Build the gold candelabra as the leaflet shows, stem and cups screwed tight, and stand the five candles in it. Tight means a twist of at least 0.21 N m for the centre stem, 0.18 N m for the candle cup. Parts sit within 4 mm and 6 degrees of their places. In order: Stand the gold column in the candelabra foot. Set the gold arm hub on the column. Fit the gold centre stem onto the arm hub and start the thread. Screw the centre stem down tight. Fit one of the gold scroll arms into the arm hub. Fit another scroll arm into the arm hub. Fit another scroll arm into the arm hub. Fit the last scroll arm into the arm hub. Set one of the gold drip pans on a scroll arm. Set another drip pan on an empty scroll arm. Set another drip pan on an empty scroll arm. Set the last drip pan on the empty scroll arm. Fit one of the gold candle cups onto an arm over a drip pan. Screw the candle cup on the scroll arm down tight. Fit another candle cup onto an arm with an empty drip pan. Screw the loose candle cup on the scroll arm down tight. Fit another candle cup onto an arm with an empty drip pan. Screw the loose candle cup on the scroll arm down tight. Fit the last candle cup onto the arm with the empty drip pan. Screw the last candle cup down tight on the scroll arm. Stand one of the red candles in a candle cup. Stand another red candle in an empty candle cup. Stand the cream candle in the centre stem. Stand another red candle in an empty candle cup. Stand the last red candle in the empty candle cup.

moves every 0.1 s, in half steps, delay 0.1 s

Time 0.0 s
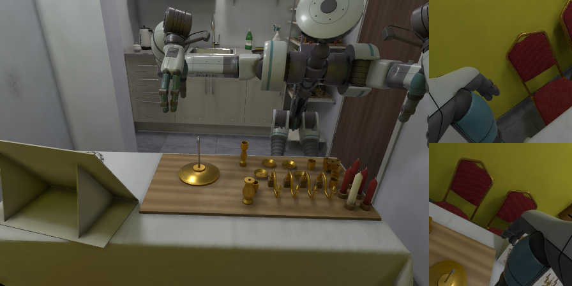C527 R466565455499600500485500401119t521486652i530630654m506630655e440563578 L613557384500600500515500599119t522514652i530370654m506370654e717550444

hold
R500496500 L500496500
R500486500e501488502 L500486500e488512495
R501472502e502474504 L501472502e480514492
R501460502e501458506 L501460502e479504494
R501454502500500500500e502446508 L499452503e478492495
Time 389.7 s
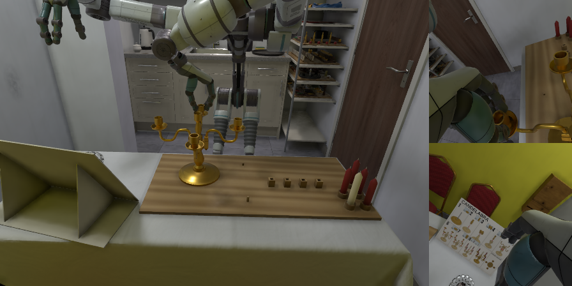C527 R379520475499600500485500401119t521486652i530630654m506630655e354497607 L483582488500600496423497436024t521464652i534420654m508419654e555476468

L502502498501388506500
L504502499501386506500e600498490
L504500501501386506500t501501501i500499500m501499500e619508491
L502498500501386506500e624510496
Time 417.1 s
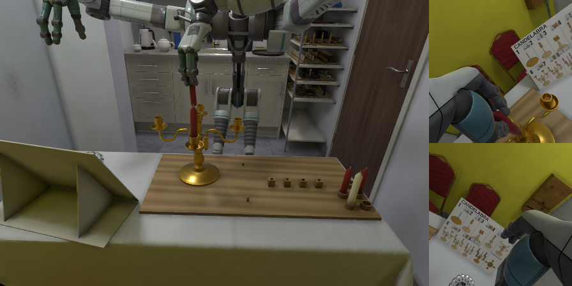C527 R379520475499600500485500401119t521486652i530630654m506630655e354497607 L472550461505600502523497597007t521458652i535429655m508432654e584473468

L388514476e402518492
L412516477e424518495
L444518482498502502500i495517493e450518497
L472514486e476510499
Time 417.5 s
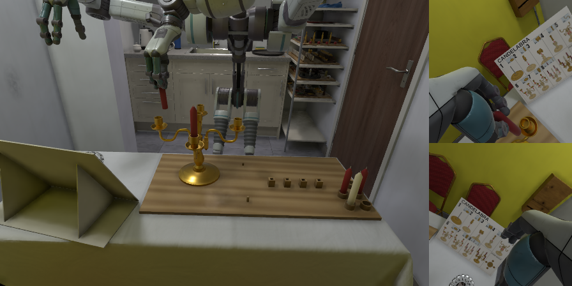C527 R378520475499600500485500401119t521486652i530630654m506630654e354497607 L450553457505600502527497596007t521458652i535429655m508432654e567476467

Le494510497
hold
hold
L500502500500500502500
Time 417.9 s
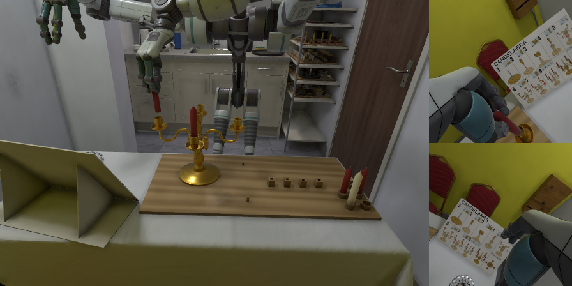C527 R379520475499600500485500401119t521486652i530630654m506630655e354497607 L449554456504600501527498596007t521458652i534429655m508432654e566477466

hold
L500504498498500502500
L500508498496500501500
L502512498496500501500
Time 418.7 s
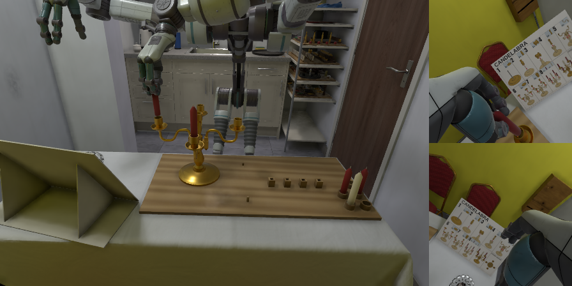C527 R379520475499600500485500401119t521486652i530630654m506630655e354497607 L448557455502600498527501596007t521458652i534429655m508432654e567479466

L500512500
L500512500e494500501
L502512500
L502514500
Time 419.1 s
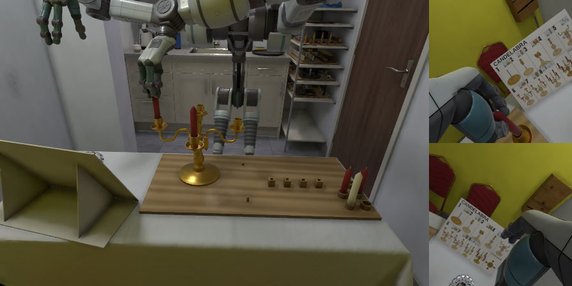C527 R379520475499600500485500401119t521486652i530630654m506630655e354498607 L449560455502600498527502596007t521458652i534429655m508432654e566479466

L500510500
L500512500
L500512500t503477492i496518492m500509496
L500514500
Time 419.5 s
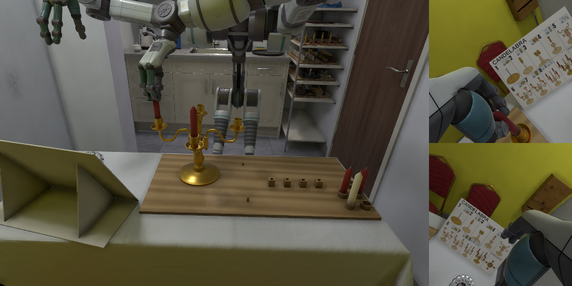C527 R379520475499600500485500401119t521486652i530630654m506630655e354498607 L449562455502600498527502596007t521458652i534429655m508432654e566481465

L500512500
L500510502
hold
L500502500
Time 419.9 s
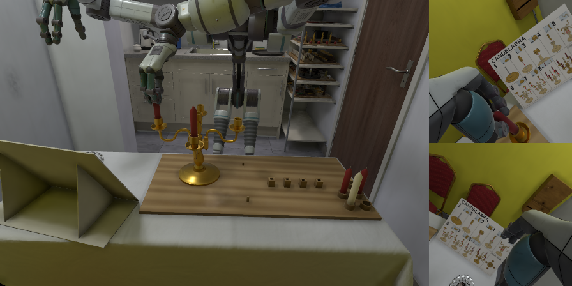C527 R379520475499600500485500401119t521486652i530630654m506630654e354498607 L449564455502600498527502596007t521458652i534429655m508432654e566482465

hold
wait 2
L500502500t502486496i497511496m500505498
Lt500498499i499502499m500501499
Lt500501500i500499500m500499500
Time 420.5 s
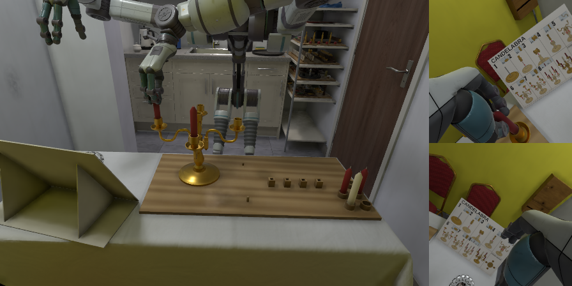C527 R379520475499600500485500401119t521486652i530630654m506630654e354498607 L449564455502600498527502596008t521459652i534429655m508431654e566482465

hold
Li500499500m500499500
Lt500501500m500498500
Lt500504499i500497499m500495500
L500498500t500509500i500490499m500487500
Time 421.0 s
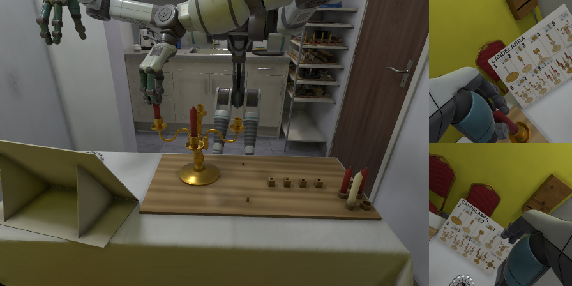C527 R379520475499600500485500401119t521486652i530630654m506630655e354498607 L449565455502600498527502596016t521462652i535425654m508427653e566482465

L500482500t501511501i499486500m501484501
L500460500t501507501i499491500m501490501e505476507
L502438498t500502501i499498501e508462511
L508430499t500499500i500501500e516458512
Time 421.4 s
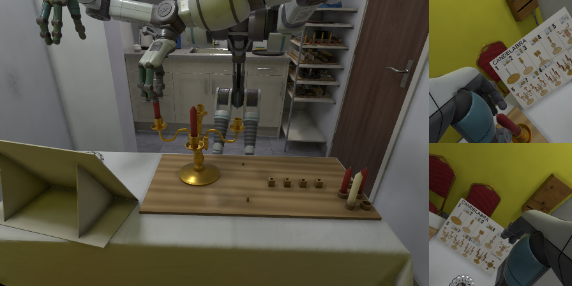C527 R379520474499600500485500401119t521486652i530630654m506630655e354498607 L449558455502600498527502596036t521471653i534414655m509414654e567478466

L531448492
L559472482t500499500
L593498471500502500500e599502498
L616508464500504500500e621504503
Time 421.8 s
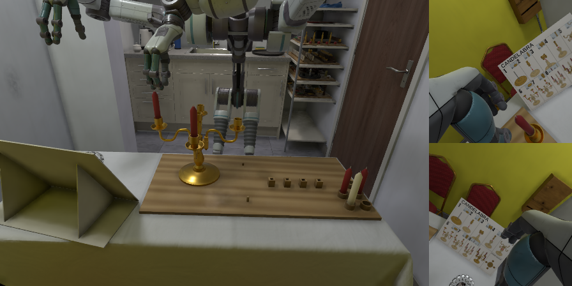C527 R378520475500600500485500401119t521486652i530630654m506630655e354498607 L459551452502600497528502596034t521469653i534415654m509414654e579475467

L629516462502506500500e640514508
L630522464502508500500e641524514
L630524464502510500500e644528523
L630524464502512500500e643530533
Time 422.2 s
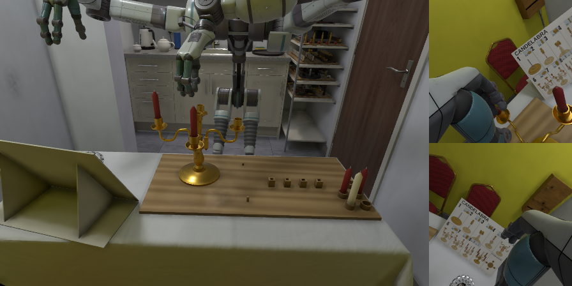C527 R379520475500600500485500401119t521486652i530630654m506630655e354498607 L488555444501600497534502594034t521469653i534415654m509414654e607479470

L631526462502512498500e638532540
L631530462502512498500e633534548
L629528462502512500500e627538555
L628528464502512500500e626538563
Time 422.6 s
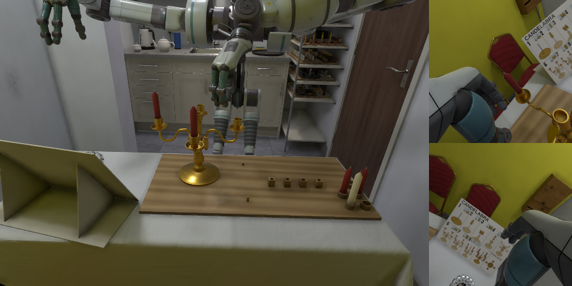C527 R379520475500600500485500401119t521486652i530630654m506630655e354498607 L511560437501600498541501591034t521469653i534415654m509414654e635485479

L628530464502512500500e618540568
L628532464500512500500e607534572
L629532462500512500500e600536575
L629532462500512500500e590538576
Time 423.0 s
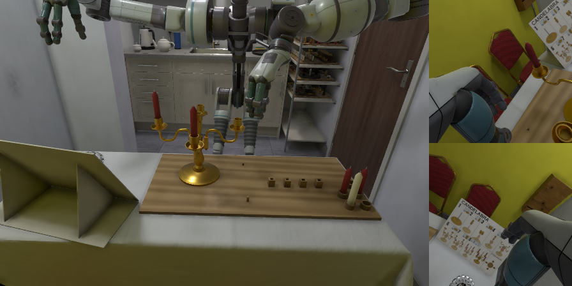C527 R379520475500600500485500401119t521486652i530630654m506630655e354498607 L537566430501600498549501587034t521469653i534415654m509414654e657493493

L628534464502512500500e582534577
L628538466502512500500e570534573
L627538464502512500500e563532568
L627540464502512500500e552534562
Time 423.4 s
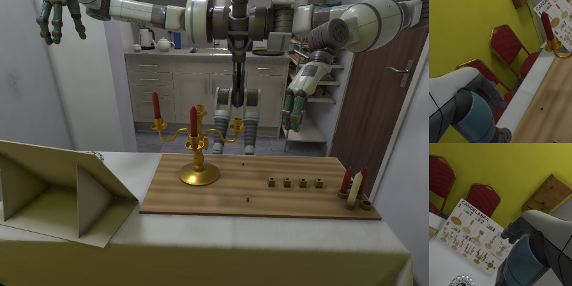C527 R379520475500600500485500401119t521486652i530630654m506630655e354498607 L562573423500600499556501583034t521469653i534415654m509414654e672500508

L627542464500512500500e546530559
L625544463500510500500e537528552
L622552465500510500500e530526543
L616560466500508500500
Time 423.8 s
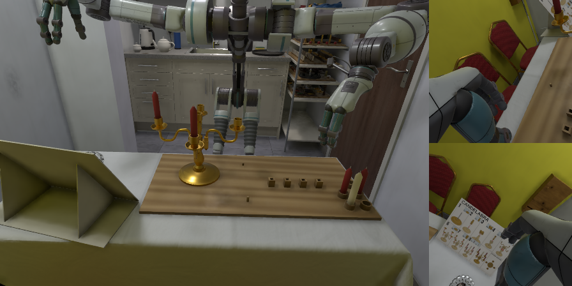C527 R379519475499600500485500401119t521486652i530630654m506630654e354498607 L587582416499600500563501578034t521469653i534415654m509414654e679506518

L601568472
L578566477500502500500
L548558487500502498500
L523546493
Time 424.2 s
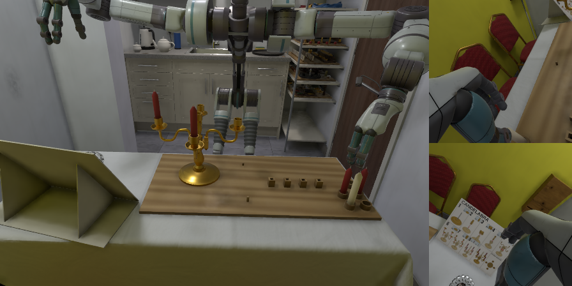C527 R379520475499600500485500401119t521486652i530630654m506630655e354498607 L604596412499600500565500576034t521469653i534415654m509414654e682511521

L507522497
L502510500
hold
hold
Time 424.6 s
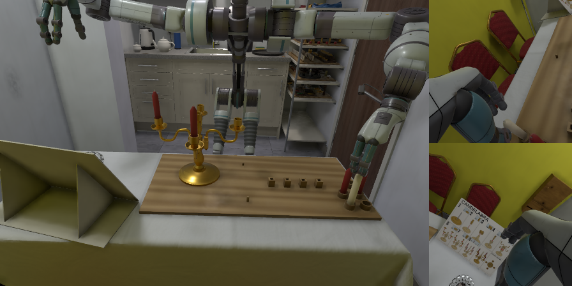C527 R379520475499600500485500401119t521486652i530630654m506630655e354498607 L605599411500600500565500576034t521469653i534415654m509414654e681512521

hold
L500514498t500497500i500503500m500503500
L500530498t500495500i500505500m500505500e494500489
L500546498m500505500
L500548498t500496500i500505500m500505500
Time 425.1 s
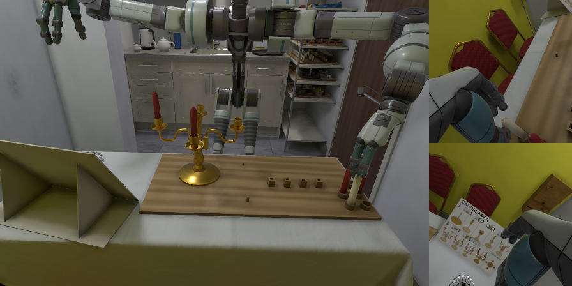C527 R379520475499600500485500401119t521486652i530630654m506630655e354498607 L605603411500600500565500576026t522465653i534419654m509419654e680512519

L500542500t500496500i500505500m500505500
L500526500t500496500i500505500m500505500
L500510500t500496500i500505500m500505500
Lt500496500i500505500m500505500
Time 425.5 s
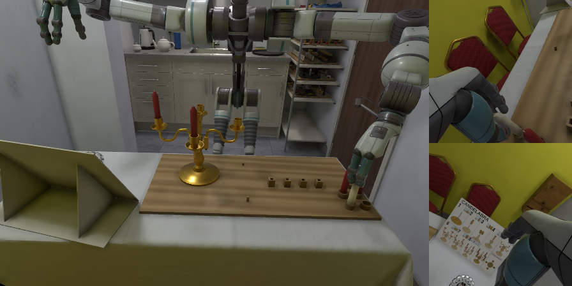C527 R379520475499600500485500401119t521486652i530630654m506630654e354498607 L605609411500600500565500576016t522461653i534425655m509424655e680514518

Lt500496500i500505500m500505500
L500500500t500499500i500501500m500501500
Lt501489497i499504498m500504498
Lt502479492i498509496m499508495
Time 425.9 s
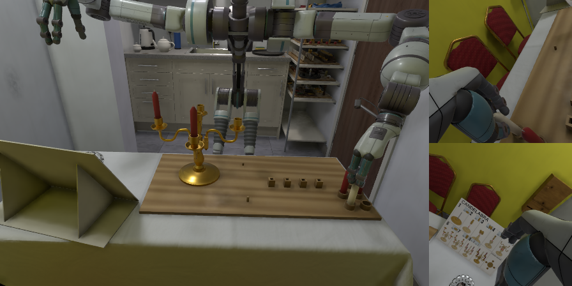C527 R379520475499600500485500401119t521486652i530630654m506630655e354498607 L605609411500600500565500576012t522460654i534427655m509427655e680514518

Lt503472489i497513495m499512493
Lt502474490m499512494
Li497514495
hold
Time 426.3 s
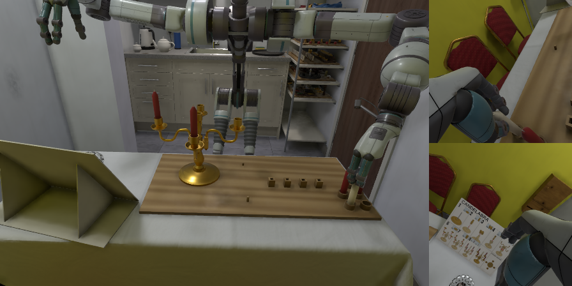C527 R379520475499600500485500401119t521486652i530630654m506630655e354498607 L605610411500600500565500576008t522457652i534427654m508428654e680514518

hold
L500480500
L498458500
L490426503e508478515
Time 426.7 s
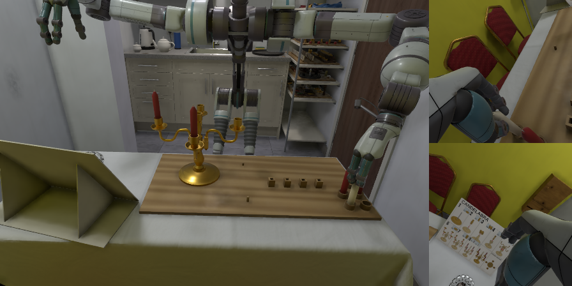C527 R379520474499600500485500401119t521486652i530630654m506630654e354498607 L605607411500600500565500576008t522456652i534428654m508428654e680513519

L474408510e508474515
L447394517e501470504
L423406529502500500500e497474495
L402412534e490474486
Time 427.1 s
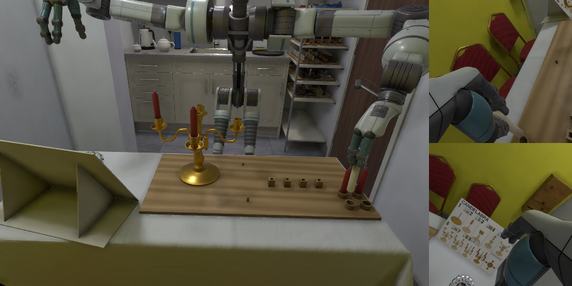C527 R379520475499600500485500401119t521486652i530630654m506630655e354498607 L596587414500600500565500576008t522456652i534428654m508428654e681508521

L392422537e483472475
L387432540500498500500e477468466
L385440542e471468461
L381442543502498500500e466466455
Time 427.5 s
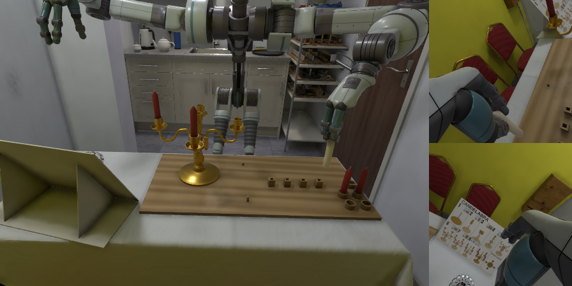C527 R379520475499600500485500401119t521486652i530630654m506630655e354497607 L574573422500600499564500577008t522456652i534428654m508428654e677502515

L379446543502498500500e459464448
L379448543e453462445
L379450543500498502500e444458441
L380456545e438456440
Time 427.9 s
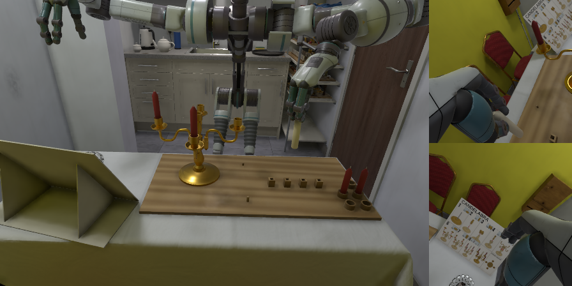C527 R379520475499600500485500401119t521486652i530630654m506630655e354497607 L553563430500600500563500578008t522456652i534428654m508428654e667495504

L379454543500498502500e430450439
L378454545
L376454545500498500500
L376458545e406454438
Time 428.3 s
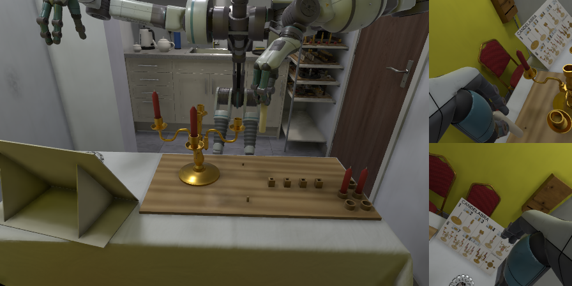C527 R379520475499600500485500401119t521486652i530630654m506630655e354497607 L528554438500600500562500579008t522456652i534428654m508428654e652485491

L376460545500498500500e399448443
L376462545e392448448
L376464545e390454452
L385470542i497515494e393462458
